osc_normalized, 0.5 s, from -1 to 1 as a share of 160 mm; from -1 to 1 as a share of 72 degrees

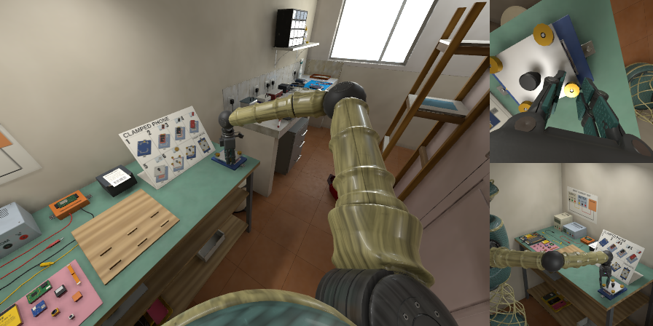R 822 -368 57, -1 0 -100, -95 30 1, 31. Base. Camera 124 -45 635, 67 -40 -62, -51 -86 0

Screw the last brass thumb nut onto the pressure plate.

[0.003, 0.004, 0.004, 0.000, 0.001, 0.757, 0.44, 0.000, 0.000, 0.000]
